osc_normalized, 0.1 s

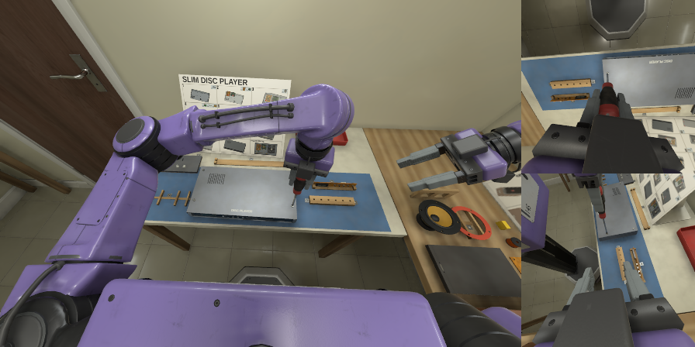R 361 -332 259, 2 70 -71, 100 -3 0, 55. L 367 -91 203, 1 -1 -100, 27 96 -1, 30. Base. Head 2 55. Camera 121 3 589, 57 2 -82, 4 -100 0

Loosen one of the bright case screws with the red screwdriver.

[0.000, 0.000, 0.000, 0.000, 0.000, 0.000, -0.17, -0.003, -0.006, 0.000, -0.002, 0.002, 0.361, 1.00, 0.000, 0.000, 0.000, 0.000, 0.000]
